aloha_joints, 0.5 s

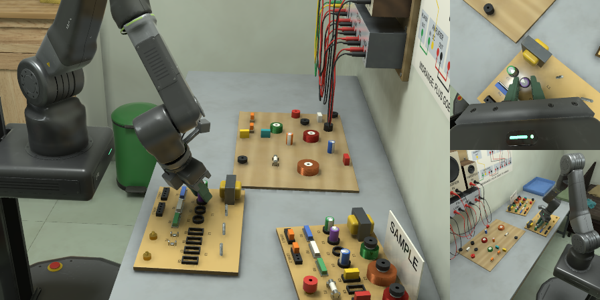R joints 36 43 98 47 44 -118, 441 -193 38, 36 37 -86, 72 -70 0, 24. Torso joints 405. Base. Camera 565 -1333 735, -6 89 -46, 100 7 1
[0.632, 0.754, 1.719, 0.822, 0.773, -2.065, 0.22, 0.405, 0.000, 0.000, 0.000]

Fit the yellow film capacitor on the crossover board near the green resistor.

[0.605, 0.666, 1.731, 0.776, 0.815, -1.971, 0.24, 0.405, 0.000, 0.000, 0.000]
